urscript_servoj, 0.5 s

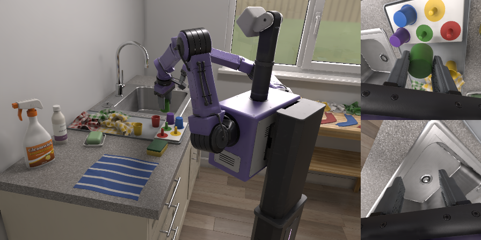R joints 105 44 91 82 63 105 -163, 614 -215 1074, 25 14 -96, 17 97 18, 60. L joints 167 1 24 108 16 -50 45, 486 55 1075, 22 -25 -94, -16 94 -29, 39. Torso joints 717. Base. Camera -428 911 1555, 63 -66 -41, -71 -70 4
servoj([1.8334, 0.7646, 1.5951, 1.4245, 1.1024, 1.8376, -2.8523]) # right
rq_move(92) # right
servoj([2.9088, 0.0256, 0.4169, 1.8773, 0.2762, -0.8771, 0.7800]) # left
rq_move(148) # left
set_torso([0.717])
set_base([0.000, 0.000, 0.0000])

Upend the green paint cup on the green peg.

servoj([1.9060, 0.7160, 1.4844, 1.3996, 0.9759, 1.8724, -2.9058]) # right
servoj([2.7230, -0.1757, 0.4239, 1.5890, 0.3379, -1.1947, 1.1232]) # left
rq_move(155) # left
set_base([0.000, 0.000, -0.0002])
